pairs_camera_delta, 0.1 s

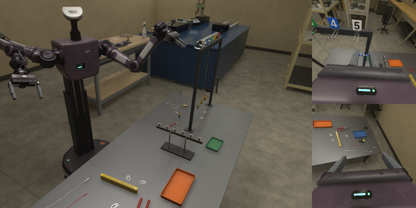R -645 -37 1086, 41 87 -28, -66 7 -75, 110. L 185 -391 1436, 75 64 -18, -52 40 -76, 29. Base. Camera 979, 3 -87 -48

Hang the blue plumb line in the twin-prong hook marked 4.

R: position x=+0 y=+0 z=+0 rotation rx=+0.1 ry=+0.0 rz=+0.0 | L: position x=+33 y=-16 z=+20 rotation rx=+0.0 ry=+0.0 rz=-0.3 grip=-10 | base forward=+0 left=+0 turn_left=+0.0
